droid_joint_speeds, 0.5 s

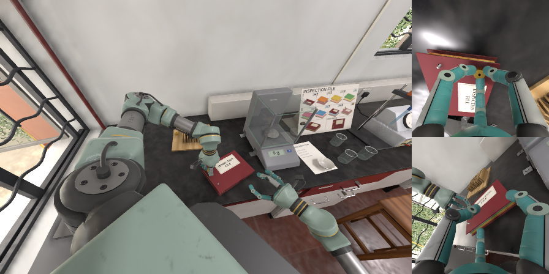R joints 36 28 -65 95 -71 25 -92, 465 89 979, 20 97 -15, 16 -19 -97, 69, tips 0 -8 147, 53 28 147, -51 30 147. L joints 73 62 -101 123 -138 86 154, 366 299 922, 0 0 -100, -41 91 0, 15, tips 0 14 146, 15 -9 146, -13 -8 146. Torso joints 491. Base. Head 43 45. Camera 85 57 1529, 51 48 -71, 68 -73 0

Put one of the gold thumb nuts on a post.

[0.00, 0.00, 0.00, 0.00, 0.00, 0.00, 0.01, 0.51, 0.000, 0.000, 0.000, 0.000, 0.000, 0.000, 0.000, 0.000, 0.000, 0.32, -0.07, -0.41, 0.00, 0.13, -0.24, -2.04, 1.00, 0.000, 0.000, 0.000, 0.000, 0.000, 0.000, 0.000, 0.000, 0.000, -0.001, 0.000, 0.000, 0.000, 0.00, 0.00]
